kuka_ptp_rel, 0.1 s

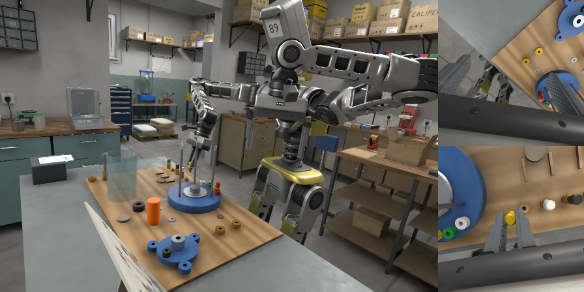R joints 95 42 -116 124 -121 64 -100, 406 -133 946, 34 6 -94, 18 -98 0, 14. L joints 139 66 -127 104 -70 95 -103, 400 350 1152, 0 0 -100, 71 -71 0, 110. Torso joints 482. Base. Camera 793 789 1301, -47 -84 -26, -88 46 9

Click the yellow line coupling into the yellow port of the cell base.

R: PTP_REL {A1 0.42, A2 -4.46, A3 0.66, A4 -0.42, A5 0.90, A6 1.36, A7 3.55}
R: GRIP(0.3)
L: PTP_REL {A1 0.08, A2 -0.02, A3 0.04, A4 -0.06, A5 0.06, A6 0.11, A7 -0.02}
SET_torso({t1 -0.8})
